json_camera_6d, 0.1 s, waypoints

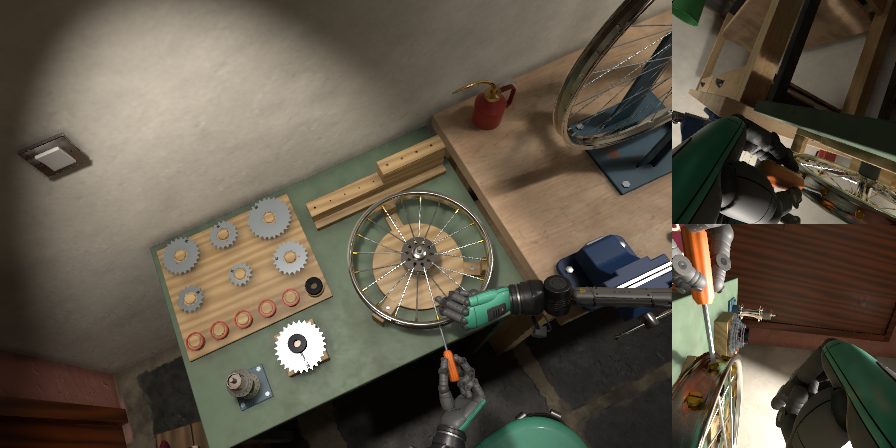R 219 156 1038, -71 -26 66, -67 56 -50, 0, tips 21 44 80, 17 48 125, 6 44 75, -10 40 66, -23 39 60. L 246 297 1071, -20 -96 22, -84 6 -53, 11, tips 15 -32 124, 24 -58 125, 6 -58 125, -10 -43 56, -22 -42 50. Base. Camera 1181, -11 -39 -91
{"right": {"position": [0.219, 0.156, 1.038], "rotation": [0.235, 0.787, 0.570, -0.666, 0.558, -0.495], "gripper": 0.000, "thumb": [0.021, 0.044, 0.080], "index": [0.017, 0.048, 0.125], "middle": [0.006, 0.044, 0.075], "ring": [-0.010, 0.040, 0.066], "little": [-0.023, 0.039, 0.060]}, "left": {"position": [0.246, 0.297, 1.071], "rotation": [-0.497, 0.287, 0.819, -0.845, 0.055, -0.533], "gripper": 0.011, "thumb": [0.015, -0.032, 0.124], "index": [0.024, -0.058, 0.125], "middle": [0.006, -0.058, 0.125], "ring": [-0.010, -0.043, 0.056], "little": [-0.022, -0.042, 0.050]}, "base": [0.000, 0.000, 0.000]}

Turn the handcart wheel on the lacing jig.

{"right": {"position": [0.219, 0.156, 1.038], "rotation": [0.235, 0.793, 0.562, -0.674, 0.550, -0.494], "gripper": 0.000, "thumb": [0.021, 0.044, 0.080], "index": [0.017, 0.048, 0.124], "middle": [0.006, 0.044, 0.075], "ring": [-0.010, 0.040, 0.067], "little": [-0.023, 0.039, 0.060]}, "left": {"position": [0.245, 0.297, 1.072], "rotation": [-0.882, 0.281, 0.378, -0.425, -0.131, -0.895], "gripper": 0.000, "thumb": [0.017, -0.051, 0.118], "index": [0.021, -0.045, 0.120], "middle": [0.006, -0.052, 0.123], "ring": [-0.010, -0.043, 0.056], "little": [-0.022, -0.042, 0.050]}, "base": [0.000, 0.000, 0.000]}
